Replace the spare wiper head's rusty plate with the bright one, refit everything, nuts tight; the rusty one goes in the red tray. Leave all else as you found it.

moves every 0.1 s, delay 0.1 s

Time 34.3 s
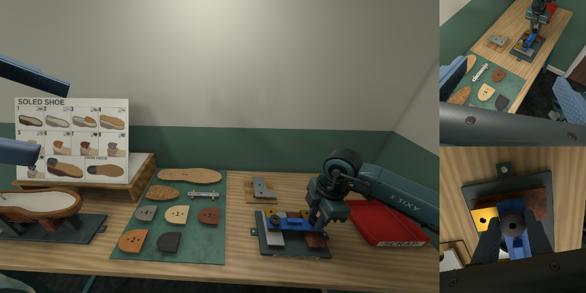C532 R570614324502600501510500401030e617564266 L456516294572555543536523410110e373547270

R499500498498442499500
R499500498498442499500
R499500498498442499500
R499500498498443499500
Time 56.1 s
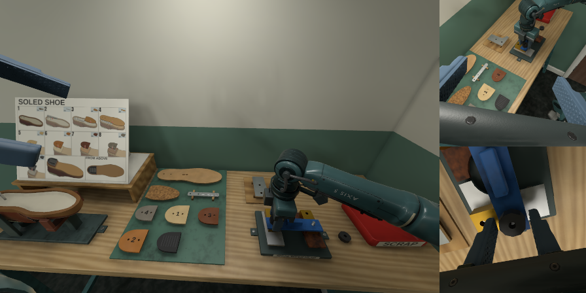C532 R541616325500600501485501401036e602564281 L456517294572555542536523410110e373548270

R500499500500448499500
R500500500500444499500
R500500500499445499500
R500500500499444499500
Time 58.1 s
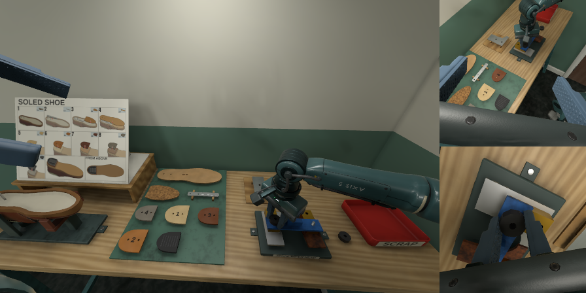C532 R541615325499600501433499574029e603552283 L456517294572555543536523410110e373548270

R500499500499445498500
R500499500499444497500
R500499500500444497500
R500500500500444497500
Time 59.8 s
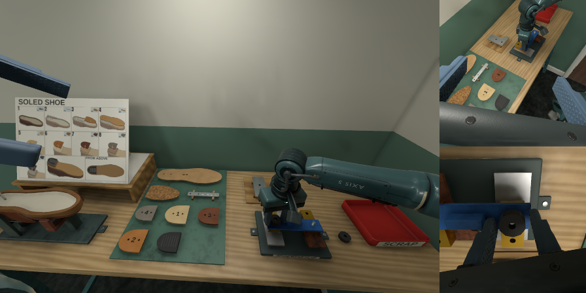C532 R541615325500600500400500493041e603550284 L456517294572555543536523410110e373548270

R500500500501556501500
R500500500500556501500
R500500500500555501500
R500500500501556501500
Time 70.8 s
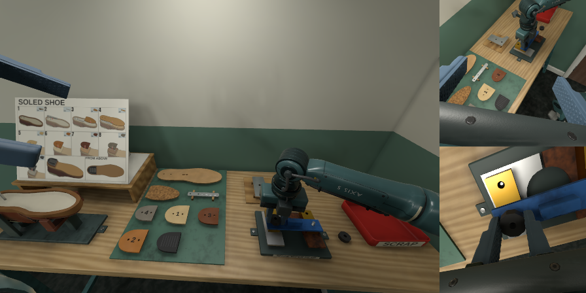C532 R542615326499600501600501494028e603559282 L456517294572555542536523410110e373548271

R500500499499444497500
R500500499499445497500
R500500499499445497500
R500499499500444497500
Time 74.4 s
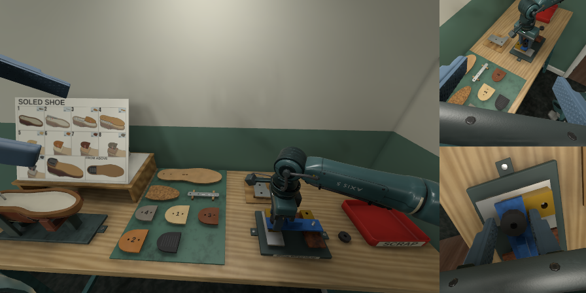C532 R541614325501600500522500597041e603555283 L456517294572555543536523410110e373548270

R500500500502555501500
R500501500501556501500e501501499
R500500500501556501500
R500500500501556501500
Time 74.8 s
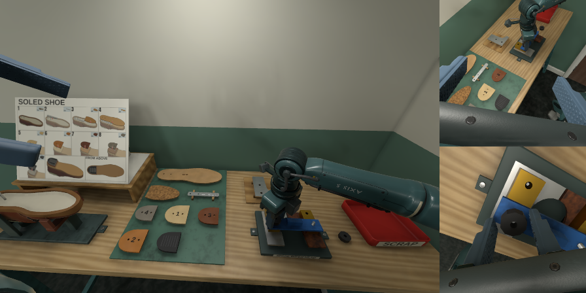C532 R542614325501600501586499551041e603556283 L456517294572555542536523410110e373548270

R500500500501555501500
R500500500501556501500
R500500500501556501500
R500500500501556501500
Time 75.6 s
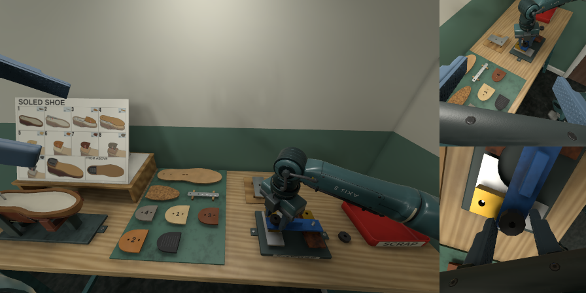C532 R541614325501600500544500410041e602562282 L456517294572555542536523410110e373548271

R500500500501548501460
R500501500501510500460
R500500500500469499460
R500499500499448499500
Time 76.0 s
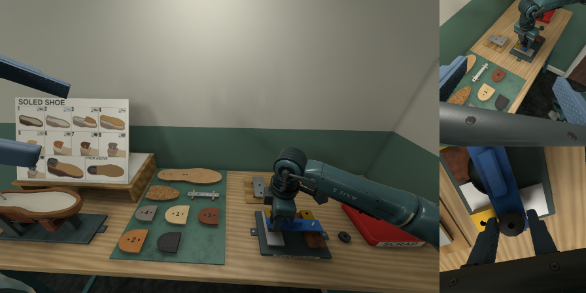C532 R541615325501600501490501400032e602565281 L456517294572555542536523410110e373548271

R500499499498444499500
R500499499498444499500
R500499499498444498500
R500499499499444498500
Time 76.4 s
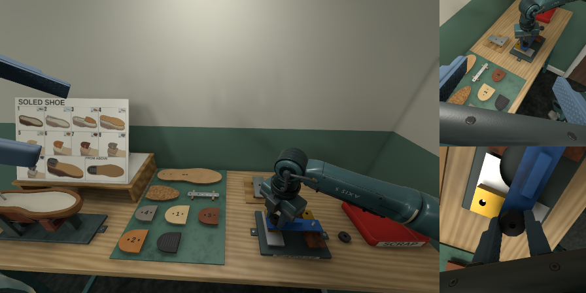C532 R541615325500600501564501423028e602562282 L456517294572555542536523410110e373548271

R500499499499444498500
R500499499499445497500
R500499500499444497500
R499499500499444497500
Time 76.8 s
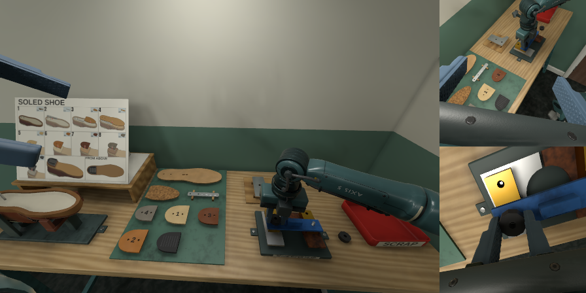C532 R541614325500600501600501494028e603559282 L456517294572555542536523410110e373548270

R499499500499444497500
R499499500499444497500
R499499500500444497500
R499499500500444497500
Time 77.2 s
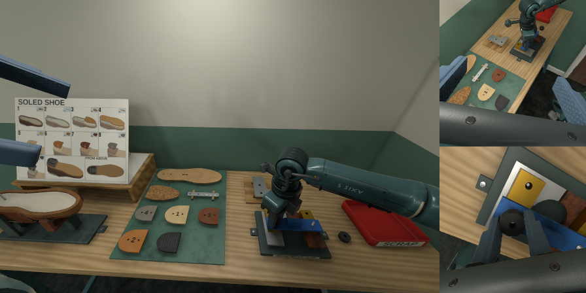C532 R542614325500600500572500569028e603556282 L456517294572555542536523410110e373548270

R499499500500445497500
R499499499500444498500
R499500500499444499500
R499500499498444499500
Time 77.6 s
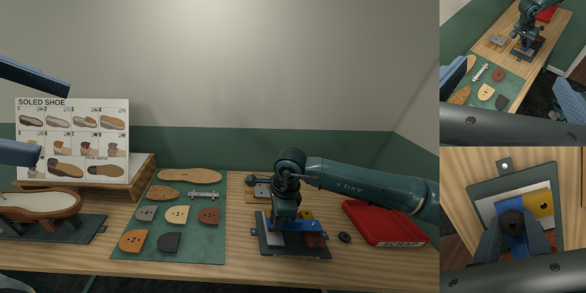C532 R542614325502600501498499600028e603554283 L456517294572555543536523410110e373548270

R499500499498445499500
R499499499499445499500
R499499499499444499500
R499499499498444499500
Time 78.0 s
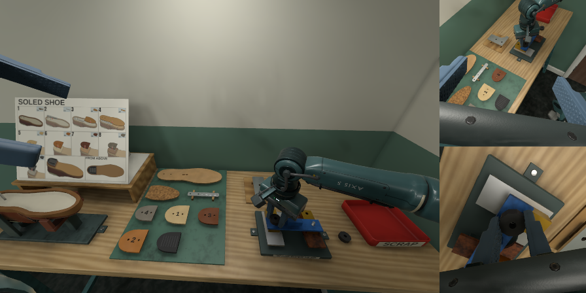C532 R542614325502600501426500567028e603552283 L456517294572555542536523410110e373548270

R499499499498444499500
R499498499499444499500
R500497499499444499500
R500497500498444499500
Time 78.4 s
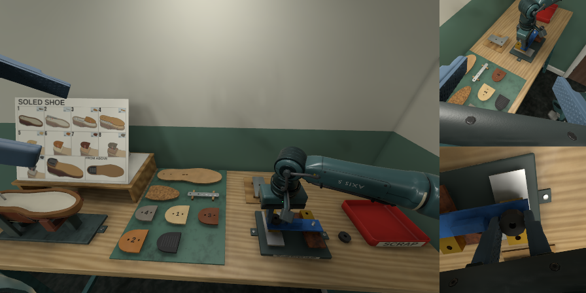C532 R541614325501600501400501491028e603550283 L456517294572555542536523410110e373548270

R500498500498449499500
R500499500500467499500
hold
R500500500500498500500
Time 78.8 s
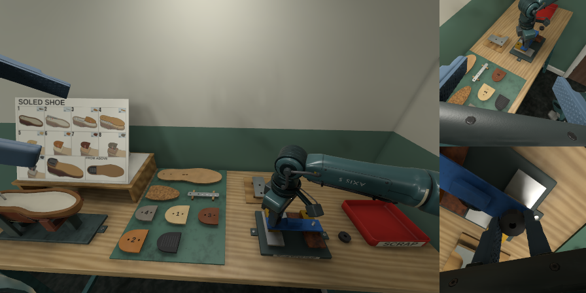C532 R541613325501600501429501430028e603549284 L456517294572555542536523410110e373548270

hold
hold
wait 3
R500501500
hold
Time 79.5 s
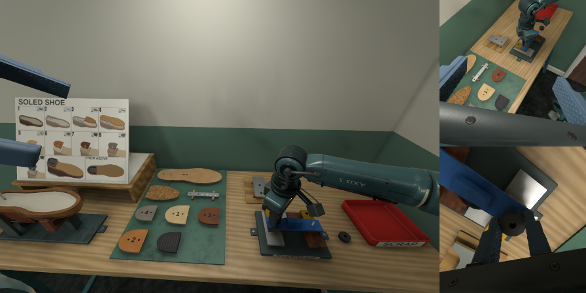C532 R541613325501600501430501428028e603549284 L456517294572555543536523410110e373548271

hold
hold
R500494500
R499488500500502500500
R493486497500514500500e497490503
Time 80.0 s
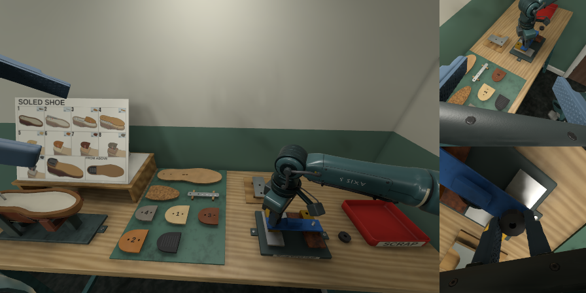C532 R541612325501600501430501429028e603549284 L456517294572555542536523410110e373548270

R486489494500527500500
R480498491501540501500
R477508490501548502500
R477516489501553502500
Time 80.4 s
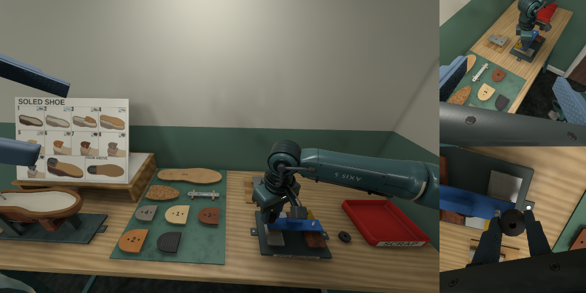C532 R535609322501600501406502467028e601546286 L456516294572555542536523410110e373547270

R477519489500554502500
R478520490500554501500
R480522491501553501500
R483524492501553501500
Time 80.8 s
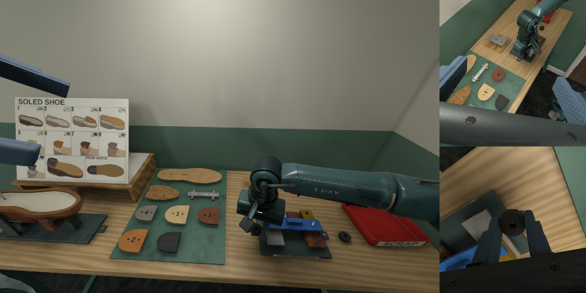C532 R525617318501600500410501544028e595552289 L456516294572555543536523410110e373547270

R485524493501551502500
R489523495501541501500
R493521497500528501500
R496517499500514501500
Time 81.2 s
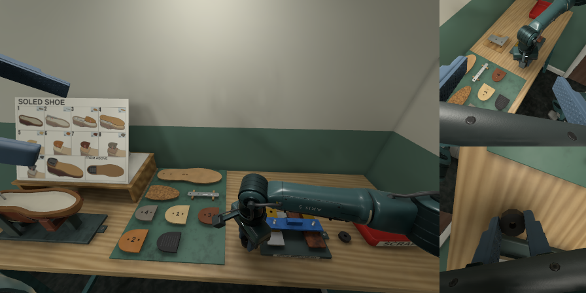C532 R520627315501600500456500590028e590561290 L456516294572555543536523410110e373547270

R499512499500505500516
R501506500
hold
hold
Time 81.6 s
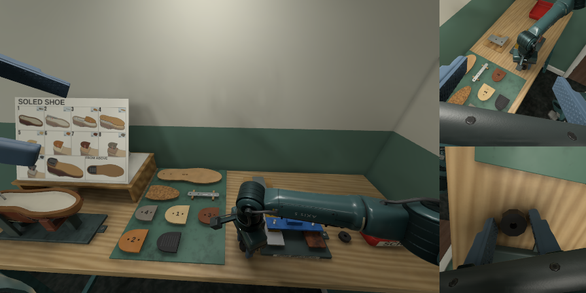C532 R519631315501600500464500593044e588564289 L456516294572555543536523410110e373547270

R500500500
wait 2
R500493500
R501485500501502500513
R505477501504514501500
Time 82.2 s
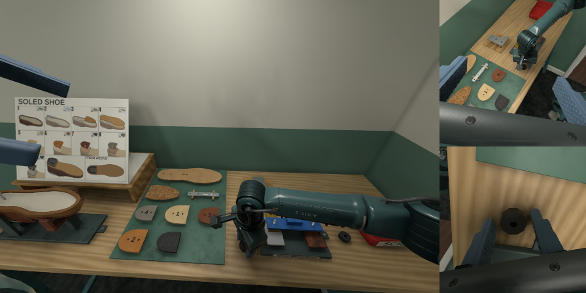C532 R519629315500600500464500593045e588564289 L456516294572555542536523410110e373547270

R510471501507529502500
R518469502511542503500
R526472503513550505500
R532475503513553509500
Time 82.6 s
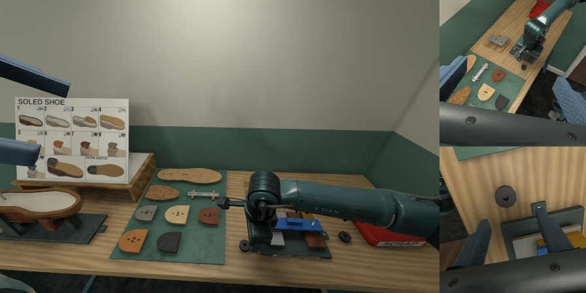C532 R525617316501599512510488599057e595560287 L456516294572555542536523410110e373547270

R535478503514554512500
R537482504514554514500
R538485505514553517500
R539490506514551519500
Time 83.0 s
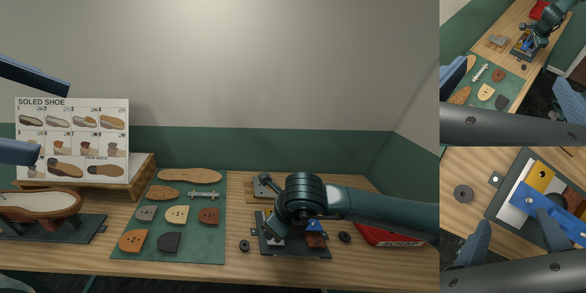C532 R540609317501595532580480557057e609560277 L456516294572555542536523410110e373548270

R537495507513546520500e526508465
R528502508510532515500e517505474
R517507509506518508500
R508507506502508504500
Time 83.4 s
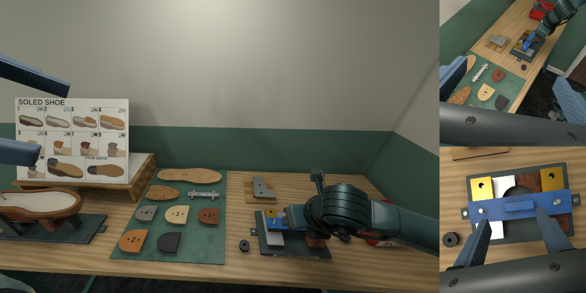C532 R554608321502588547600497501057e620563263 L456517294572555543536523410110e373548271

R504504503501504502500
hold
hold
hold
R500507504
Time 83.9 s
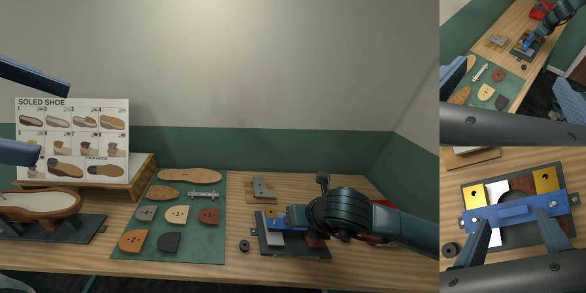C532 R556609322502588548600500495057e621564261 L456517294572555542536523410110e373548270

R501513507499500500500
R501514507
R501510506
R501507504
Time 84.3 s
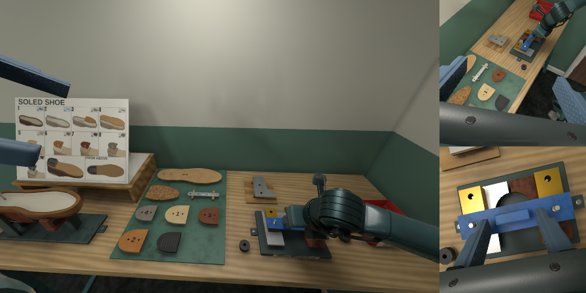C532 R556613324502588547600500495057e620566261 L456517294572555542536523410110e373548270

hold
R500501500
R500500500500500499460
R500500500500500499460
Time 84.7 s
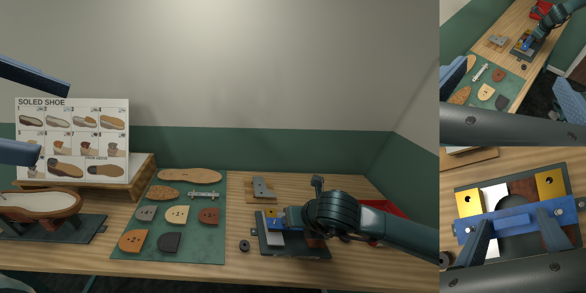C532 R556615325502588547600500495057e620567261 L456517294572555543536523410110e373548270

R500500500500500500460
R500500500500500500460
R500500500500500500490
R500500500500500500490
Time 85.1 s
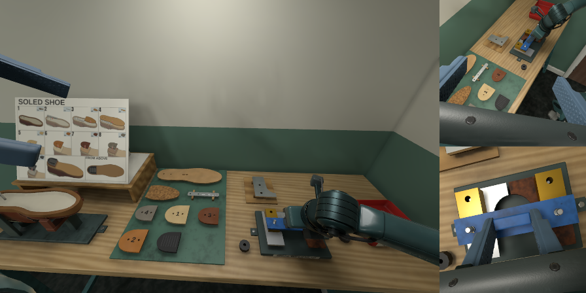C532 R556615325503588547600500495043e619567262 L456517294572555542536523410110e373548270

R500500500500500500490
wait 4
R500495500
R500490500
R500485500
R500484501
R504483507
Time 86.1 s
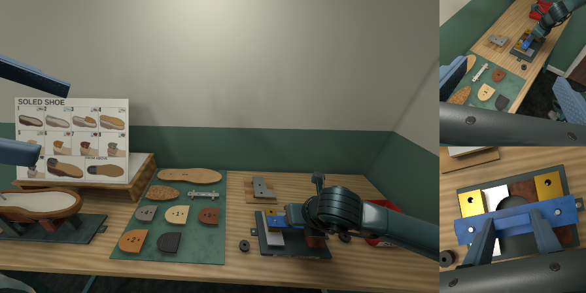C532 R556612325503588547600500495043e620566262 L456517294572555542536523410110e373548270

R510485515
R518494525
R524503533
R527510537
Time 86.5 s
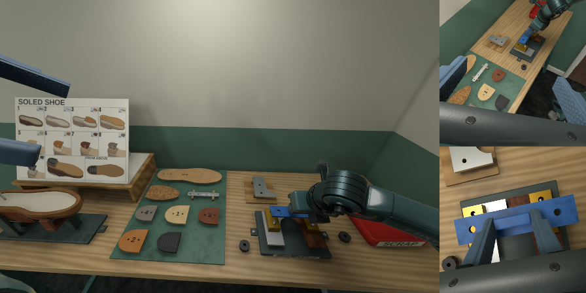C532 R560607331503588547600500495043e620563263 L456517294572555543536523410110e373548270

R526514537
R525517536e495501507
R524519535
R524523533
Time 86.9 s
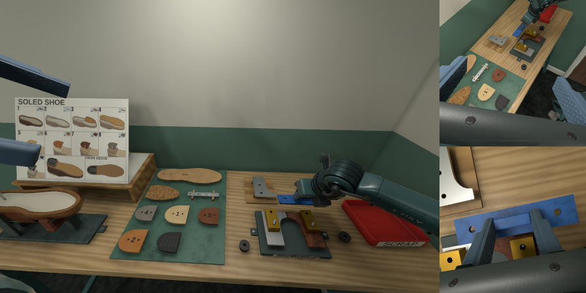C532 R571613347502588547600500495043e619563264 L456516294572555543536523410110e373547270

R521526530
R516526522
R509523514
R504518506
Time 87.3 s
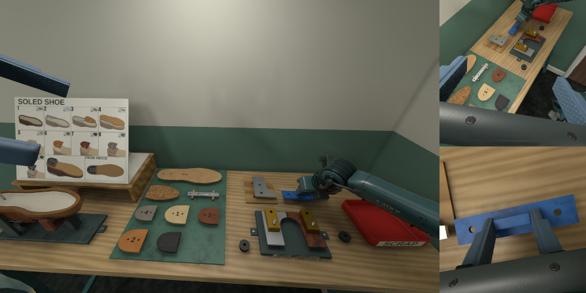C532 R580624360502588547600500495043e614567268 L456516294572555543536523410110e373547270

R501512501500500500514
R499506500
R499503499
hold
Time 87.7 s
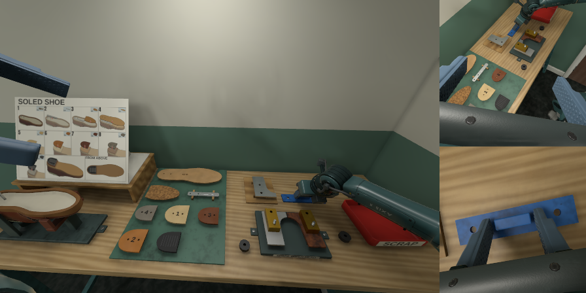C532 R581629362502588547600500495057e613569269 L456516294572555543536523410110e373547270

hold
hold
R500494500
R500487498500500500490
R497479489
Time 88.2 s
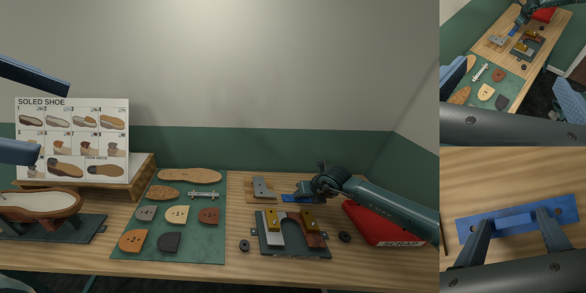C532 R581629361502588547600500495057e613569269 L456516294572555542536523410110e373547270

R494474478
R491474466
R488478457
R486483452e519491475
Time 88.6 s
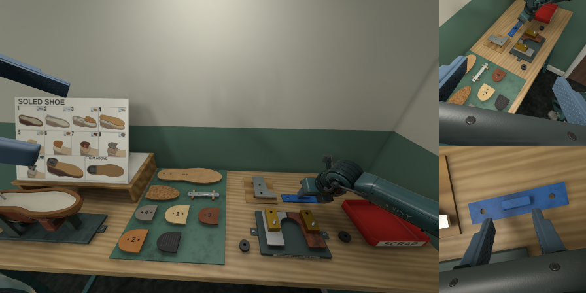C532 R579619353502588547600500495047e619565264 L456516294572555542536523410110e373547270

R486487450e517492475
R485493451e514495477
R486499455e510497481
R490505470e506501487
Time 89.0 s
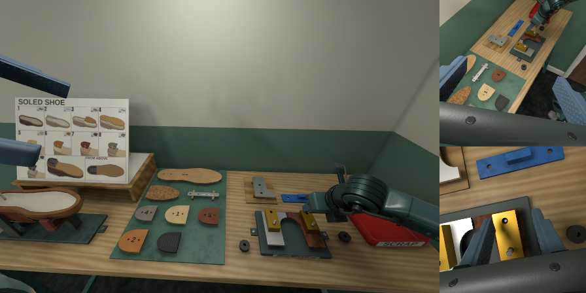C532 R573613332503588548600500495047e626562254 L456517294572555542536523410110e373548271

R494510485
R497509495
R498505498
hold
